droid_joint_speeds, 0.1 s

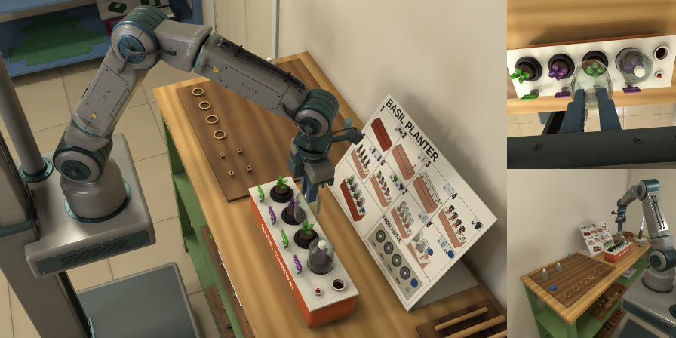R joints 26 25 -15 86 7 70 -42, 488 -317 244, -1 1 -100, 1 -100 -1, 15. Torso joints 524. Base. Camera 113 -1039 1174, 23 65 -73, 94 -35 -1

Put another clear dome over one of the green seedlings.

[0.01, 0.04, 0.00, -0.01, 0.01, -0.02, -0.02, 0.91, 0.001, 0.000, 0.000, 0.00]
